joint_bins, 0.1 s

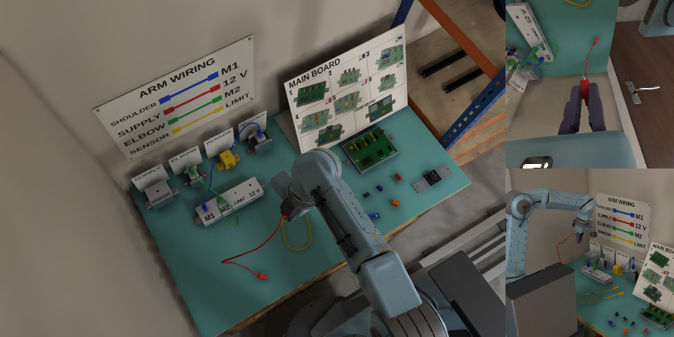R joints 93 6 -5 101 -135 -96 98, 64 -388 328, 28 7 -96, -17 98 2, 12. Torso joints 509. Base. Camera 267 -184 1306, -18 -33 -93, -87 50 -1

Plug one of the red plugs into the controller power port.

141 131 131 138 126 138 111 0 128 128 128 128
